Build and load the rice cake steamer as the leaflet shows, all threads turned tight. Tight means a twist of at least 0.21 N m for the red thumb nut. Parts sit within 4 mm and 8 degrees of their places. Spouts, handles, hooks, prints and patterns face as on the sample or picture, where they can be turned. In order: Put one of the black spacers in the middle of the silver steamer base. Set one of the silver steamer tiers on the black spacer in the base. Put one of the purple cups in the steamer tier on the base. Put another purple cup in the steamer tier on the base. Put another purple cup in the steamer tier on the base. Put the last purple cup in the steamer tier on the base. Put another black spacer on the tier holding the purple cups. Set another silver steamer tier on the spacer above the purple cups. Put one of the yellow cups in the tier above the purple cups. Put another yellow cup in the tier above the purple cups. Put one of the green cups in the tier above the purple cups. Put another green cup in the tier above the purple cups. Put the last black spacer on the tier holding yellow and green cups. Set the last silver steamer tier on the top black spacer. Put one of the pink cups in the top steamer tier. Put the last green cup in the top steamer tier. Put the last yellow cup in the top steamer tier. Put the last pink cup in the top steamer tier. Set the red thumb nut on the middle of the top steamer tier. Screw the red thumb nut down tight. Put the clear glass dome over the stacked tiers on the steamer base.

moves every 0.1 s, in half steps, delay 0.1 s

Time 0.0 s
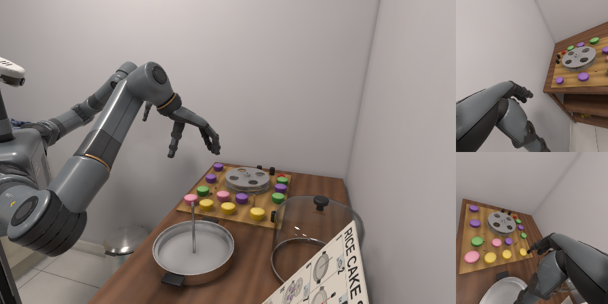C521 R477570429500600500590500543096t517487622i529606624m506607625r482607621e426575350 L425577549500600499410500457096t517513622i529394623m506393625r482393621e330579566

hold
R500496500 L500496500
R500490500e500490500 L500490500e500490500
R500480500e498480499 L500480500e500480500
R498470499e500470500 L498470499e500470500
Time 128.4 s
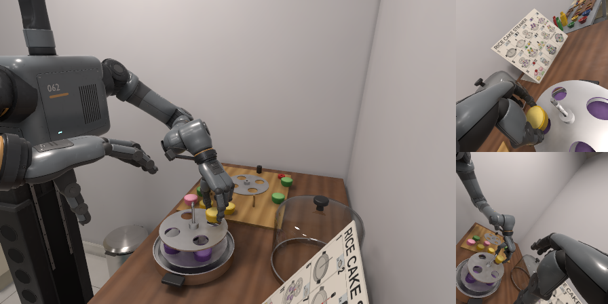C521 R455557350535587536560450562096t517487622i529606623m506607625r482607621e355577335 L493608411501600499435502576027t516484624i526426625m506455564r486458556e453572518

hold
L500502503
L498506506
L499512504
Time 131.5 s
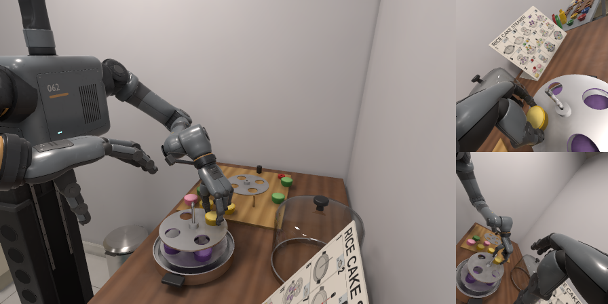C521 R455557350535587536560450562096t517487622i529606623m506607625r482607621e355577335 L493612413501600499435502576028t516484624i526426625m506455564r486458556e452574520

Lt502492499i500508498
Lt501497500i500503500
Lt501501500i500499500
Lt500501500i500499500
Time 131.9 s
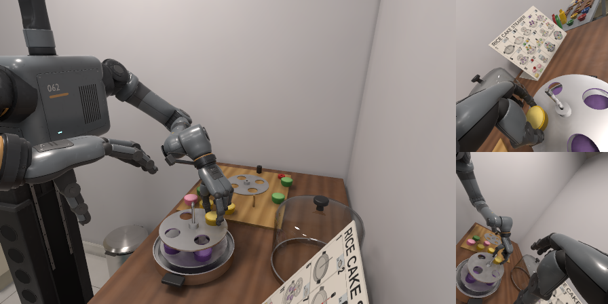C521 R455557350535587536560450562096t517487622i529606623m506607625r482607621e355577335 L493612413501600499435502576029t516485624i526425625m506455564r486458556e451574520

Lt500502500i500498500
Lt500502500i500498500
Lt500505500i500494500m500501502r500501502
Lt501506500i501492500m500501505r500501505
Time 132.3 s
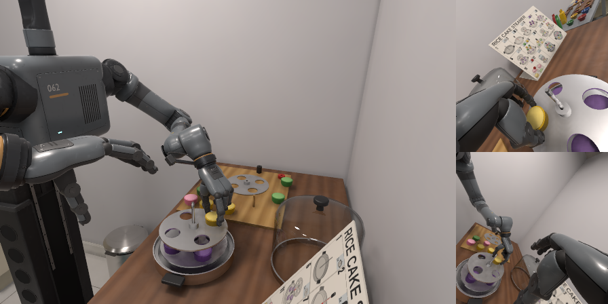C521 R455557350535587536560450562096t517487622i529606623m506607625r482607621e355577335 L493612413501600499435502576032t516487624i526422625m506455564r486458556e451574520

Lt501504500i501494500m500500506r500501505
Lm500500506r500501506
Lm500500505r500501505
Lm500501504r500501504
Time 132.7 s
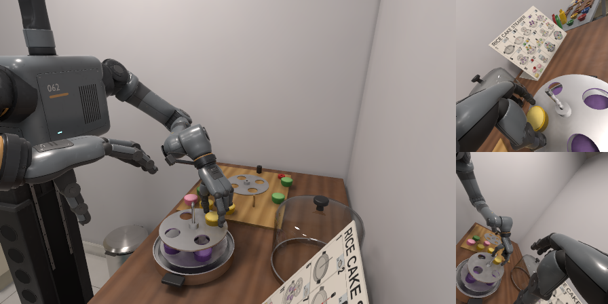C521 R455557350535587536560450562096t517487622i529606623m506607625r482607621e355577335 L493612413501600499435502576040t517492624i527415625m506456572r487460564e451574520

Li500501500m500500503
Lm500500502r500500501
L500498503
L502480507
L504462517500498500500
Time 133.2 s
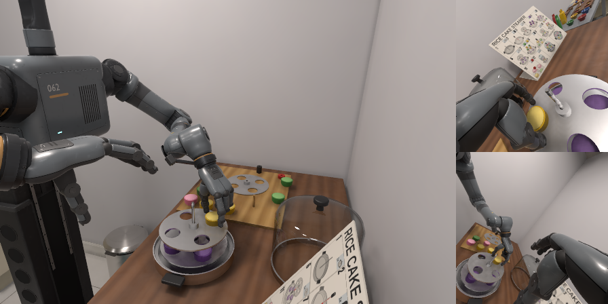C521 R455557350535587536560450562096t517487622i529606623m506607625r482607621e355577335 L493612414501600499435501576040t517492624i527416625m506456575r487460566e452573520

L511468545
L519486572500496500500
L524502593500494500500e473472573
L528510602500494500500
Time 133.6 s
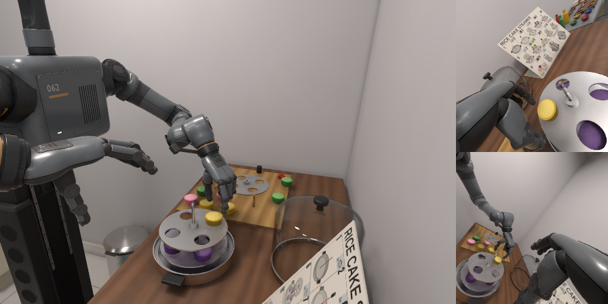C521 R455557350535586536560450562096t517487622i529606623m506607625r482607621e355577335 L496606425501600499433502574040t517492624i527416625m506456575r487460566e449568532

L528512604502494501500
L526516603502494501500
L524524593500496500500
L522536581500496500500
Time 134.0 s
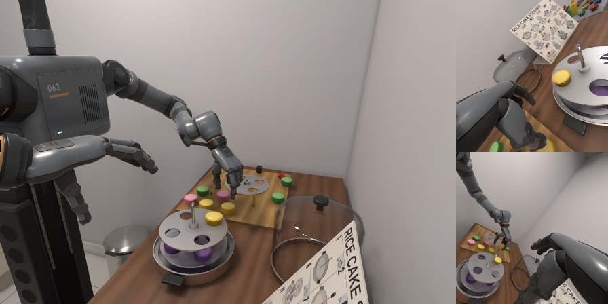C521 R455557350535586536560450562096t517487622i529606623m506607625r482607621e355577335 L502609445501600499430501571040t517492624i527416625m506456575r487460566e442563544

L515544553
L506544524
L502530507
hold
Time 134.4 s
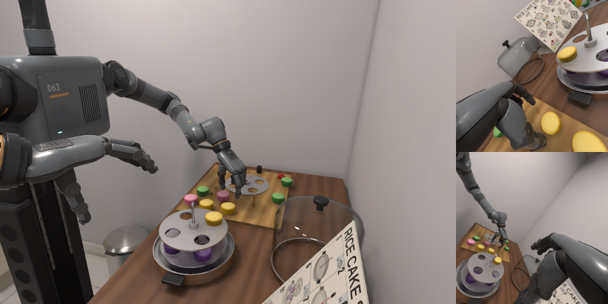C521 R455557350535587536560450562096t517487622i529606623m506607625r482607621e355577335 L505619458501600499428501570040t517492624i527416625m506456575r487460566e436561549

hold
L500500500
hold
hold
hold
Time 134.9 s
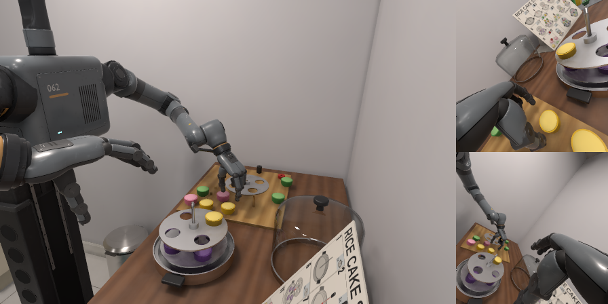C521 R455557350535587536560450562096t517487622i529606623m506607625r482607621e355577335 L505619458501600499428501570040t517492624i527416625m506456575r487460566e436562549

L494514495
L488530489
L487540491
L491542495
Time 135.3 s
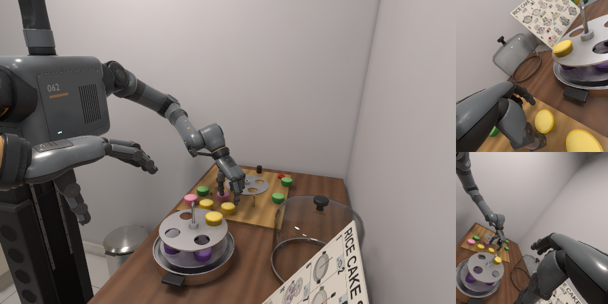C521 R455557350535587536560450562096t517487622i529606623m506607625r482607621e355577335 L503625456501600499428501570040t517492624i527416625m506456575r487460566e435565548

L497536497
L498524499
L500512500
L500504500
